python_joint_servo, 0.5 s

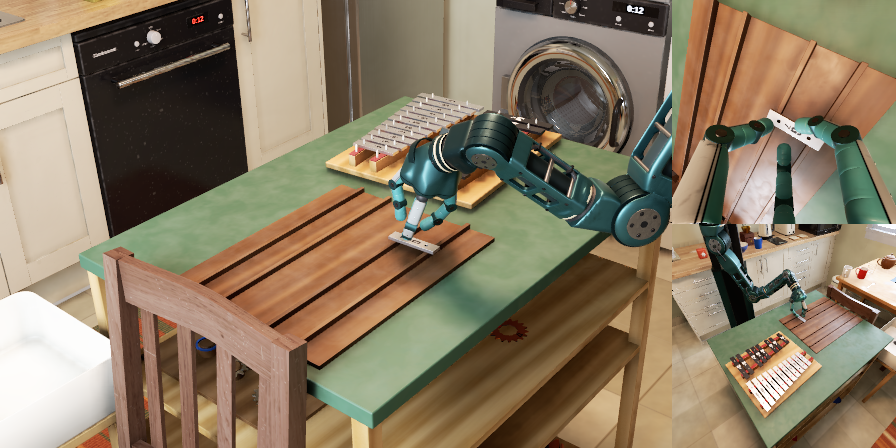R joints -75 19 110 -46 -84 -141, 315 414 58, 35 14 -93, -86 -34 -37, 30, tips 0 -23 153, 20 12 153, -20 12 153. Torso joints 623. Base. Camera -891 1003 802, 82 -31 -48, -38 -92 -5
arm.servo_j([-1.315, 0.335, 1.920, -0.799, -1.463, -2.458])
arm.gripper.move(0.030)
arm.move_thumb(0.000, -0.023, 0.153)
arm.move_index(0.020, 0.012, 0.153)
arm.move_middle(-0.020, 0.012, 0.153)
torso.move(0.623)
base.move(0.000, 0.000, 0.000)

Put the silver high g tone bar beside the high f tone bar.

arm.servo_j([-1.316, 0.316, 1.882, -0.811, -1.427, -2.413])
arm.gripper.move(0.031)
arm.move_thumb(0.000, -0.024, 0.153)
arm.move_index(0.021, 0.012, 0.153)
